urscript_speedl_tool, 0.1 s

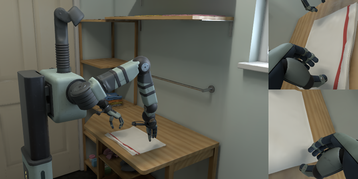R 104 650 1395, 5 100 2, 26 -4 97, 30, tips 13 19 104, 18 61 105, 3 62 105, -11 62 102. L -104 644 1538, 5 100 3, -100 5 3, 31, tips 13 -18 105, 18 -61 105, 3 -62 105, -10 -62 102. Base. Camera 726, 0 25 97, 100 -1 0

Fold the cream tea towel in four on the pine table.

speedl(in_tool([-0.066, 0.058, -0.003, 0.11, 0.07, -0.48]), a=5) # right
rq_move(159) # right
set_thumb([0.000, 0.000, 0.000]) # right
set_index([0.000, 0.000, 0.000]) # right
set_middle([0.000, 0.000, 0.000]) # right
set_ring([0.000, 0.000, 0.000]) # right
speedl(in_tool([0.080, -0.076, -0.007, -0.10, 0.05, 0.40]), a=5) # left
rq_move(155) # left
set_thumb([0.000, 0.000, 0.000]) # left
set_index([0.000, 0.000, 0.000]) # left
set_middle([0.000, 0.010, 0.000]) # left
set_ring([0.000, 0.000, 0.000]) # left
set_base([0.000, 0.000, 0.00])
